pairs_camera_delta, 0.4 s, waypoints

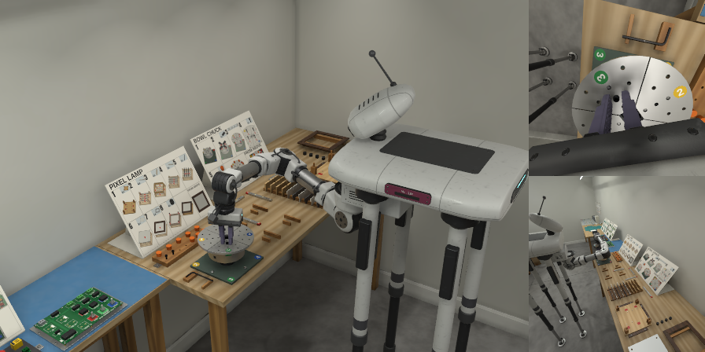R -129 222 1973, 2 90 44, -98 -7 18, 17. Base. Camera 2063, -2 -89 -45

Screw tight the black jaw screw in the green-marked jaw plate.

position x=+0 y=+1 z=+0 rotation rx=-1.0 ry=-51.2 rz=-25.5
